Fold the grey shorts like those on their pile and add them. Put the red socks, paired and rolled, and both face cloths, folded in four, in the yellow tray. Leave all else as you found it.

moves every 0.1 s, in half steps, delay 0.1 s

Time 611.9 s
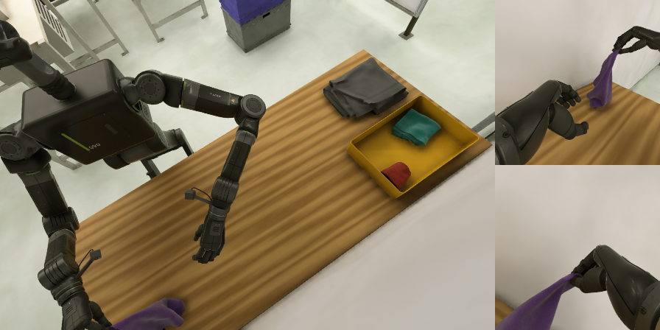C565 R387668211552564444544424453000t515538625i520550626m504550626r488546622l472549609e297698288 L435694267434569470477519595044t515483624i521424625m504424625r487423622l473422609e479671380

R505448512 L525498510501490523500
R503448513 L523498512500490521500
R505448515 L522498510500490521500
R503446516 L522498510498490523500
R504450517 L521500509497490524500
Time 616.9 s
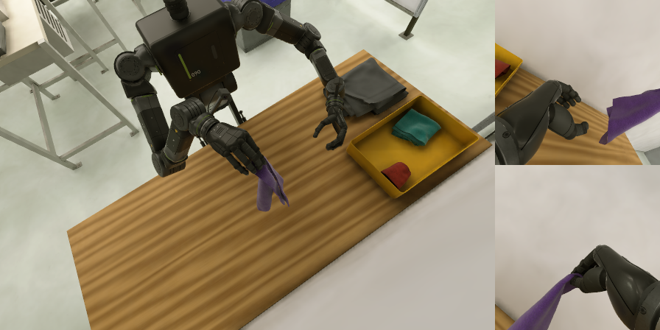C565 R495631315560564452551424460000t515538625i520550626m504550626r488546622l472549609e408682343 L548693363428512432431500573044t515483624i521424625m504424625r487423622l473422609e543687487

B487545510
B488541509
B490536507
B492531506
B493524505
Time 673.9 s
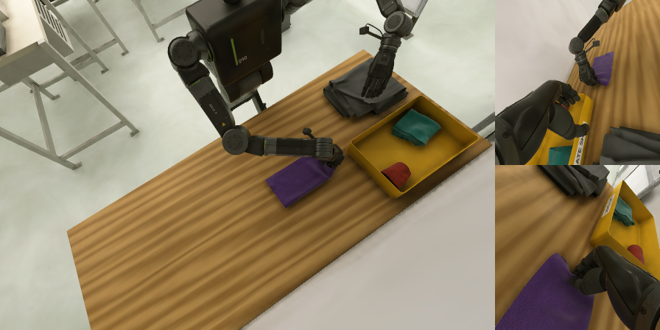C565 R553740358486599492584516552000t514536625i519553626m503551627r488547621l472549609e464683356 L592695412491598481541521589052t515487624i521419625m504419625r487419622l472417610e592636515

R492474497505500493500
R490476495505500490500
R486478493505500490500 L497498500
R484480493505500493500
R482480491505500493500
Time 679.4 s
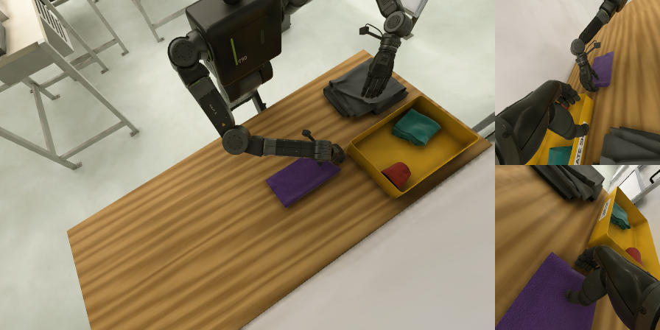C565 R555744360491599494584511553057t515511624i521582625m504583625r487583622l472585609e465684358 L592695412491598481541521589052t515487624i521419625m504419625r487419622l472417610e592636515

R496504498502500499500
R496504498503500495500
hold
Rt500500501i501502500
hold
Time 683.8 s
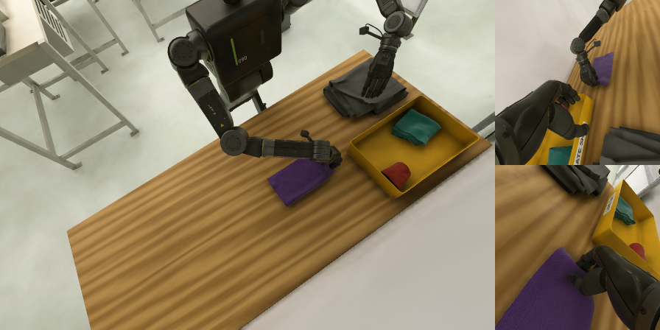C565 R551744357486599491584517552002t516540623i521557625m505557625r487553622l472555609e464683356 L592695412491598481541521589052t515487624i521419625m504419625r487419622l472417610e592636515

R497498500i499486495l500498500
R496488498500500497500t502521491m500493497
R495478497503500495500i499485495m500493497r500498500
R492472497505500493500i500484494l501499500
R490472495505500493500
R488474495505500490500t502522490m501493497
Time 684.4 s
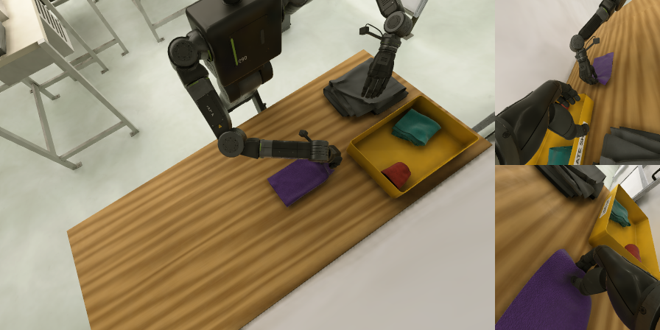C565 R551740357489599493584513552001t516540623i522557626m504556625r487551622l472553609e460683354 L592695412491598481541521589052t515487624i521419625m504419625r487419622l472417610e592636515

R485476492507500489500l500499500
R482478491507500489500
R481480490507500489500i497485494
R486488493
hold
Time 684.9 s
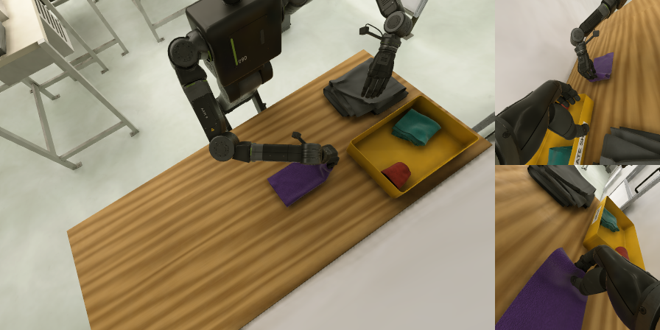C565 R547734355499600498585502553001t515540623i522557626m505556625r487550622l472552609e452685352 L592695412491598481541521589052t515487624i521419625m504419625r487419622l472417610e592636515

hold
hold
hold
R496496498502500499500
R488488495505500493500
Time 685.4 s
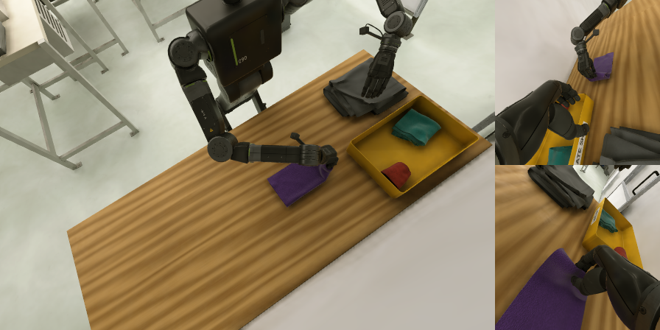C565 R547734355499600499585501553001t515540623i521557626m505555625r487550622l472552609e452685352 L592695412491598481541521589052t515487624i521419625m504419625r487419622l472417610e592636515

R481480490507500489500
R476478487508500488500
R474478485510500487500
R474480485508500485500
R476480487508500485500
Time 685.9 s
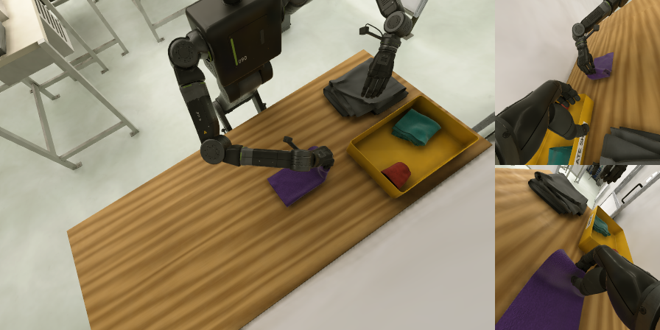C565 R542729352509599506584489553001t515541623i521557626m505555625r487550622l472552609e443687350 L592695412491598481541521589052t515487624i521419625m504419625r487419622l472417610e592636515

R474480485511500485500
R474484485511500485500
R473484484510500484500t503521491
R471484485510500484500
R473484484511500482500
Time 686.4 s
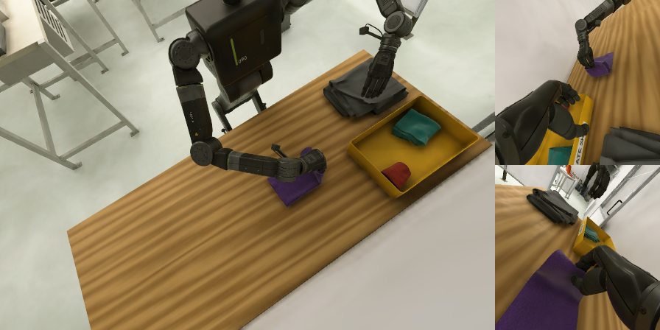C565 R536725348524596514582472551000t515541623i521557626m505556625r487550622l472552609e433689351 L592695412491598481541521589052t515487624i521419625m504419625r487419622l472417610e592636515

R472488482511500482500
R469492482511500482500
R470496483511500482500t503521491
R470502483511500482500
R470506483511500482500m500492497r500499500e478510511
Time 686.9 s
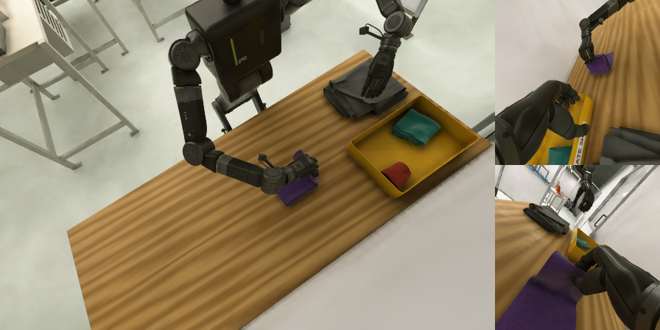C565 R530722344539589524575454547000t515542623i521558626m504556625r487550622l472552609e426693354 L592695412491598481541521589052t515487624i521419625m504419625r487419622l472417610e592636515

R470508483510500484500
R472510482510500484500i499483493
R472514482511500485500l500499500
R473516486510500487500
R474516485508500488500
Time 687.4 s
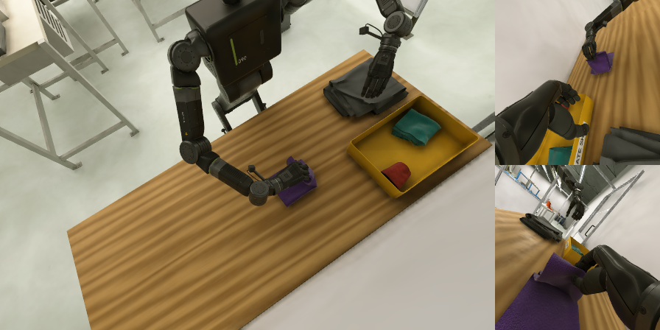C565 R522725339553578533567438541000t515542623i521558626m504556626r487549622l472551609e422696357 L592695412491598481541521589052t515487624i521419625m504419625r487419622l472417610e592636515

R474516485507500489500
R476516487505500490500
R478518487506500492500
R485510492
R495502497t503521491
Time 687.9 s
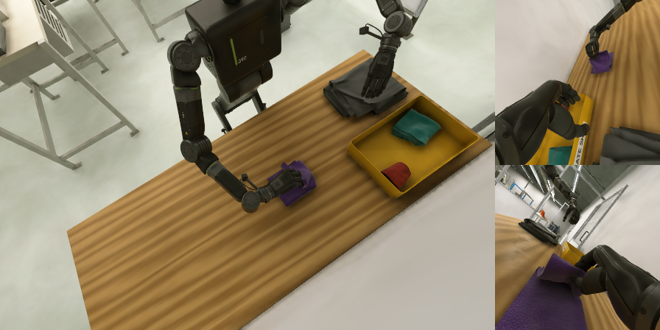C565 R517730336559572537561431538000t515542623i521558626m504556626r487549622l472551609e423698359 L592695412491598481541521589052t515487624i521419625m504419625r487419622l472417610e592636515

hold
Ri499482493
hold
Rr500499500
R496500498m500491496
R489506493500500497500
R481512490502500496500
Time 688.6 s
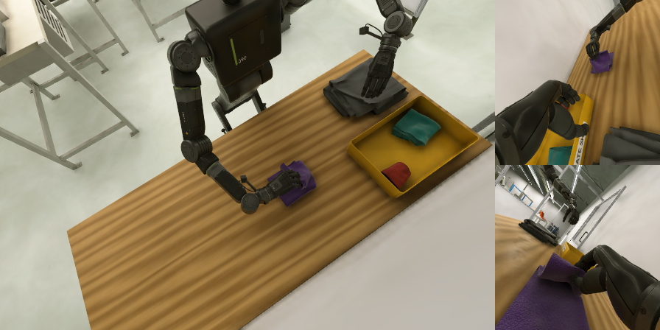C565 R515731335560571537561430538000t515542623i521558627m503556626r487549622l472551609e423698359 L592695412491598481541521589052t515487624i521419625m504419625r487419622l472417610e592636515

R480514488503500495500
R478514487503500495500
R481512487502500496500
R480514488502500496500
R480514488
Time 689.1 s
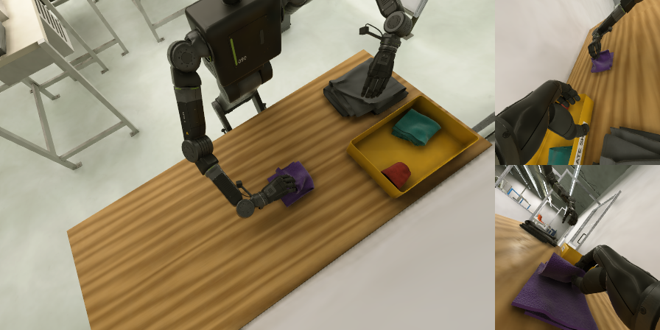C565 R510735332563568538558427536000t515543623i521558627m503556626r487549622l472551609e424698359 L592695412491598481541521589052t515487624i521419625m504419625r487419622l472417610e592636515

R480514488502500499500
R481514487
R482514489502500499500
R489508493
hold
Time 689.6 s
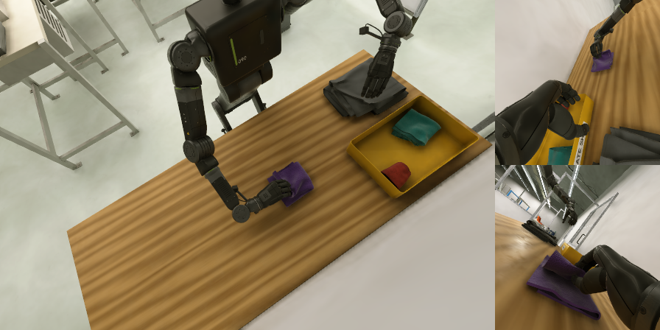C565 R507738330563567539557426535000t515543623i521558627m503556626r487549622l472551609e425697358 L592695412491598481541521589052t515487624i521419625m504419625r487419622l472417610e592636515

hold
R497498500
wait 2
R500498500
R509488508498500501500
R520480514497500505500
R524476516495500507500
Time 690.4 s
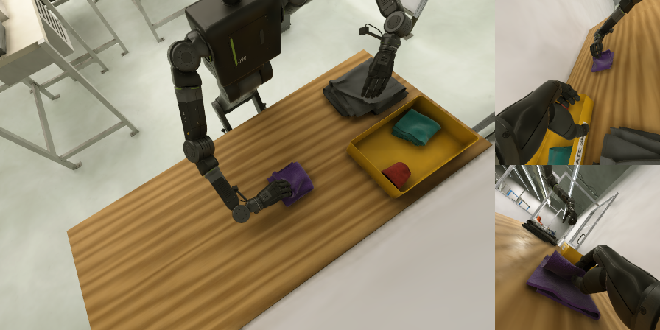C565 R509736331562569538558427536000t515543623i521558627m503556626r487548622l472551609e424697359 L592695412491598481541521589052t515487624i521419625m504419625r487419622l472417610e592636515

R526476518495500507500e486498499
R527476519495500507500
R527476519495500507500
R527478519495500510500
R528478518493500511500t503521490
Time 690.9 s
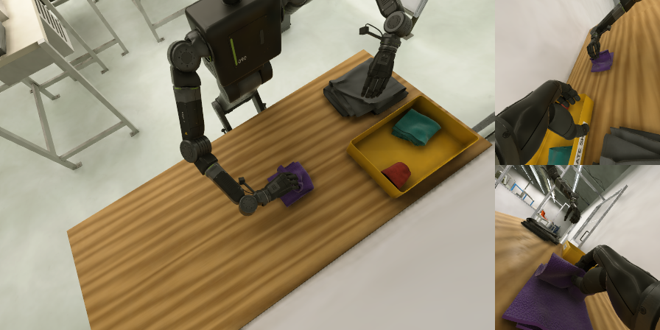C565 R517730336556575535564434540000t515542623i521558626m503556626r487548622l472551609e422697358 L592695412491598481541521589052t515487624i521419625m504419625r487419622l472417610e592636515

R528476518490500513500
R528476518490500516500
R528476518489502518500
R528478518489502518500
R530482519489500518500l500499500
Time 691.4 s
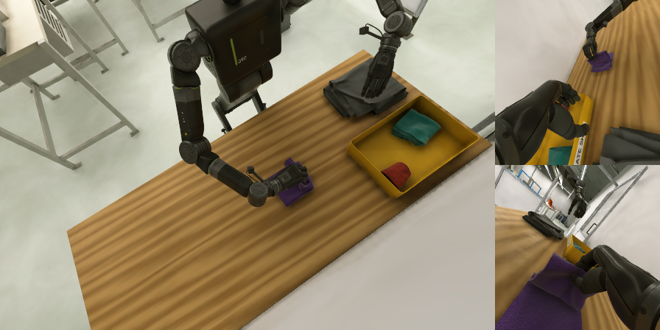C565 R524725341545585528572447544000t515542623i521558626m503555626r487548622l472551609e423694355 L592695412491598481541521589052t515487624i521419625m504419625r487419622l472417610e592636515

R532486520489500518500t503522490
R534490521487500519500
R534496521486500520500
R531504521487500522500i499482493
R531508521487500522500e538478483
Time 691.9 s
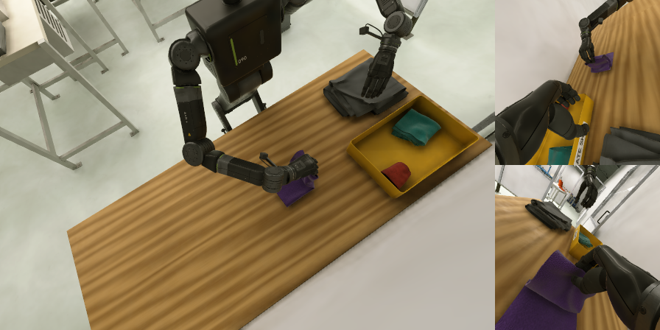C565 R533724346526595516581469550000t515542623i521558626m503555626r487548622l472550609e431689351 L592695412491598481541521589052t515487624i521419625m504419625r487419622l472417610e592636515

R531510521487500522500i499482493
R530512519486500520500
R531516521486500520500m501492496
R530516519487500519500
R528518518489500518500r500499500
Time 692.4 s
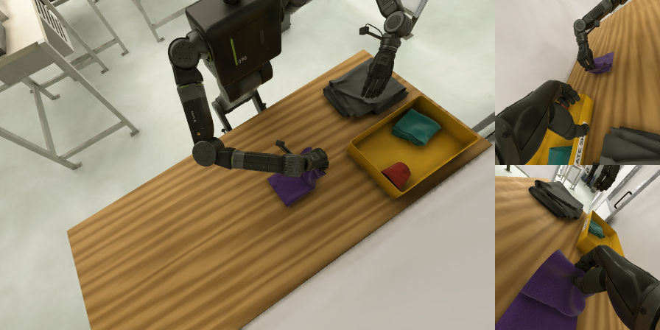C565 R541729351507600504585492553000t515541624i522557626m503555626r487548622l472550609e444685349 L592695412491598481541521589052t515487624i521419625m504419625r487419622l472417610e592636515

R527520519489500518500
R526522518487500519500
R524524516487500519500
R524524516487500519500
R521522516489500518500
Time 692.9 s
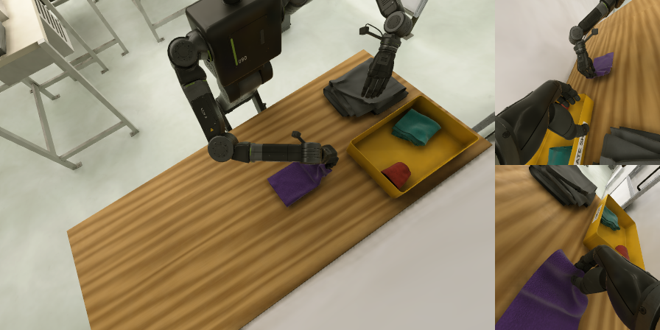C565 R548735355491599494584511552000t515541624i522556626m503554626r487548622l472550609e458682352 L592695412491598481541521589052t515487624i521419625m504419625r487419622l472417610e592636515

R512512511493500511500
hold
hold
R497498500499500498500
hold
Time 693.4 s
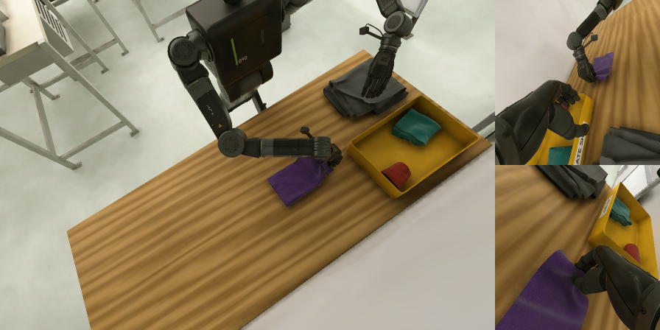C565 R550737357484598490583519552000t515541624i522556626m503554626r487548622l472550609e462681353 L592695412491598481541521589052t515487624i521419625m504419625r487419622l472417610e592636515

hold
hold
hold
R492486497503500495500
R486474493508500488500
